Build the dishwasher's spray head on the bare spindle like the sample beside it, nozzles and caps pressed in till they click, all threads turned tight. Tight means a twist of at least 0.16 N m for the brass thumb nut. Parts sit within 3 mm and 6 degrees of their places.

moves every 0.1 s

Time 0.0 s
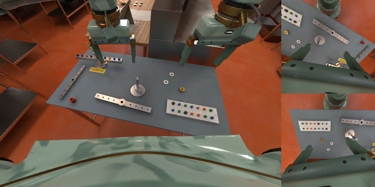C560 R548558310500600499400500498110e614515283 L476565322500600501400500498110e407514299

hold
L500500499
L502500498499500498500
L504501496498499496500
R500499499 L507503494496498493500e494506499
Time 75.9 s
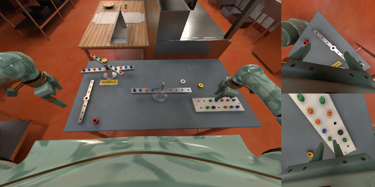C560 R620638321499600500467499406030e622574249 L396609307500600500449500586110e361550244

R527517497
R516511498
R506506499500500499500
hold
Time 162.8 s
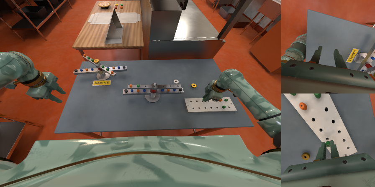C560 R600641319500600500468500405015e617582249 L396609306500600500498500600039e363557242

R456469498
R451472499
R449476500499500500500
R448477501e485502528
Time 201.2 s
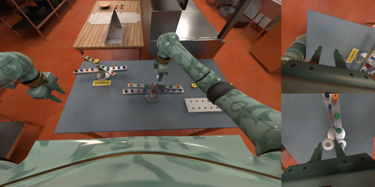C560 R523613342501600500497501400037e575579293 L396609306500600500498500600039e363558242

R460484479499494501500e491482515
R472494485
R483502491500498500500
R493504496
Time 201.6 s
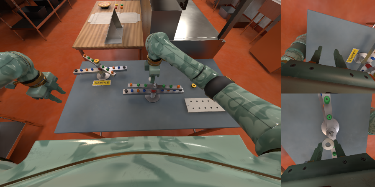C560 R513611336500600500502500400037e572575297 L396609306500600500498500600039e363557242

R498501498
hold
hold
hold
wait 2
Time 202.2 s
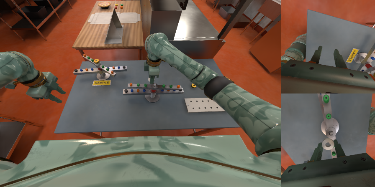C560 R513611336500600500502500400037e571575297 L396609306500600500498500600039e363557242

R508501495
R514502490
R514506490
R510510493
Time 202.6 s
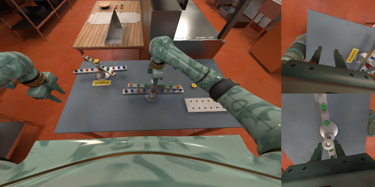C560 R518613333500600500502500400037e576576295 L396609306500600500498500600039e363557242

R504514496
R501515499
R500514500
R500511500e496510493
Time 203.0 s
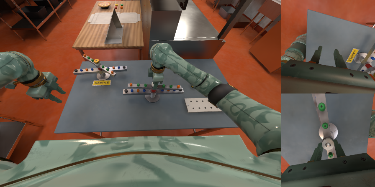C560 R518619332500600500502500400037e576580292 L396609306500600500498500600039e363557242

R500507500
hold
hold
R500500500500500500516
hold
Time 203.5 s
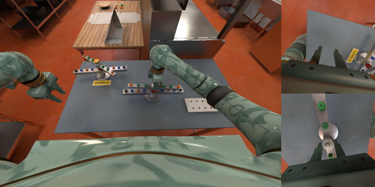C560 R518621332500600500502500400045e575582291 L396609306500600500498500600039e363558242

hold
R500500499
hold
hold
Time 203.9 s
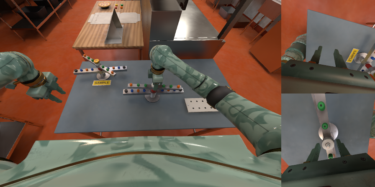C560 R518621332500600500502500400053e575582290 L396609306500600500498500600039e363558242

hold
hold
R500489500
R503480501500500500508
R517477508500499500500
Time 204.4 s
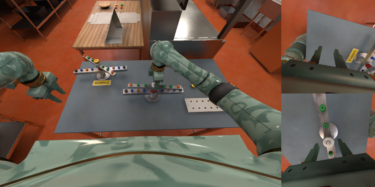C560 R520616333500600500502500400061e577579292 L396609306500600500498500600039e363558242

R533481515500497500500
R543490520500497500500e521495495
R548500521500497500500e519503490
R550508519500497500500e518506488
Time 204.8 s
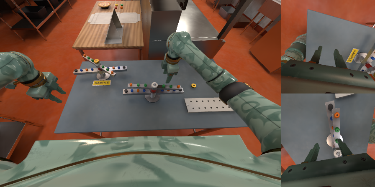C560 R538613341500600500507500400061e585577291 L396609306500600500498500600039e363557242

R550512517500497500500e517507487
R550514515500497500500e514506487
R550515514500497499500e512506488
R550516512500496499500e511505489
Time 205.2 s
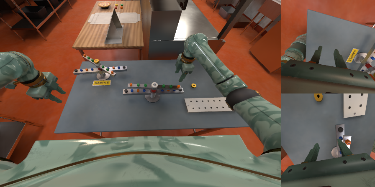C560 R560619348500600499512499401061e592579286 L396609306500600500498500600039e363557242

R550518510500496499500e511504489
R549519509501497500500e510503490
R549521507501497500500
R548524506501497499500
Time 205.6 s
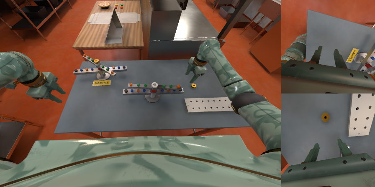C560 R581628351499600499517499401061e596580282 L396609306500600500498500600039e363558242

R547526505501497499500
R542528503
R534528501500498500500
R522524500
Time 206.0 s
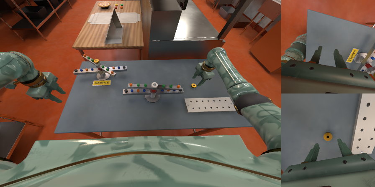C560 R597640353499600499520499402061e598580280 L396609306500600500498500600039e363558242

R510517501501499499500
R502509501
hold
hold
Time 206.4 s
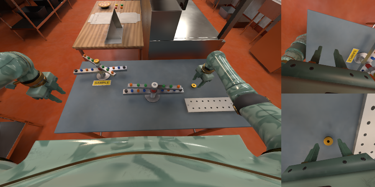C560 R599643353500600500521500402061e597580281 L396609306500600500498500600039e363558242

hold
hold
R498505499
R497512499500499500500
R497516499
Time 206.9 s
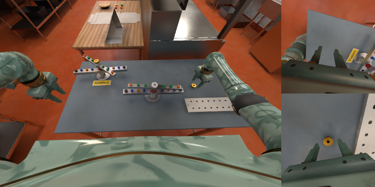C560 R598646353500600500521500402061e597581281 L396609306500600500498500600039e363558242

R499516500
R499514500
R500511500
R501506499
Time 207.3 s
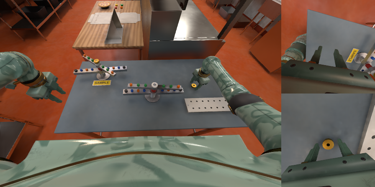C560 R598652353500600500522500402061e594582282 L396609306500600500498500600039e363558242

hold
hold
hold
R500500500500500500460
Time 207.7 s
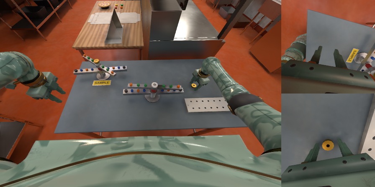C560 R598652353500600500522500402060e594582282 L396609306500600500498500600039e363558242

R500500500500500500460
R499499500500500500460
R500499500500500500490
R500499500500500500490
R500499500500500500490
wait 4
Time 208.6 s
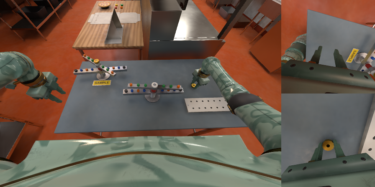C560 R598652353500600500521500402034e594582282 L396609306500600500498500600039e363558242

R499489500
R495478500500499500500
R483470501500497500500
R468466503500494500500
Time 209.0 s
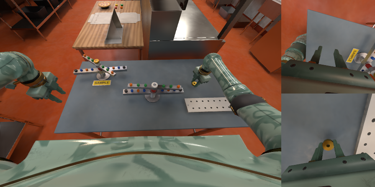C560 R594645353500600500523500403033e596581281 L396609306500600500498500600039e363558242

R458466503500492500490
R453470502499491500490
R450473499499491501490
R449474496499490501500
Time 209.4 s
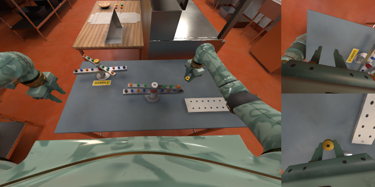C560 R576631354500600500535500406033e592582283 L396609306500600500498500600039e363558242

R450476493500490500500
R450477490500490500500
R449478486499490501500
R450479483499490501500
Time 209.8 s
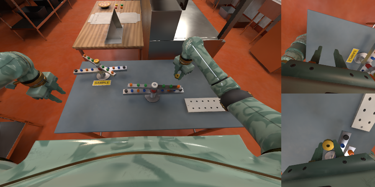C560 R554621350500600500549500413033e587581286 L396609306500600500498500600039e363558242

R451481479499489500500
R452481476500489500500
R453482472500490501500e496488511
R456484470499490501500
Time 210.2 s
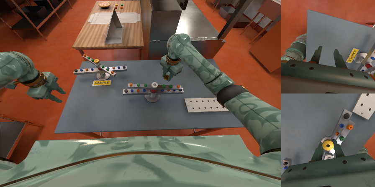C560 R534614340501600501562501421033e584578290 L396609306500600500498500600039e363558242

R460488468499490501500
R464491469499491501500
R475496476499494500500e495491508
R485500485499496500500e497493506
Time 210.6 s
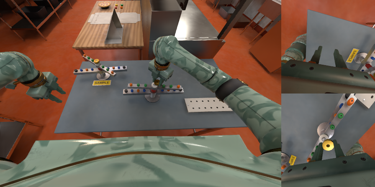C560 R520610328501600501571500430033e581574294 L396609306500600500498500600039e363558242

R493501493
hold
hold
hold
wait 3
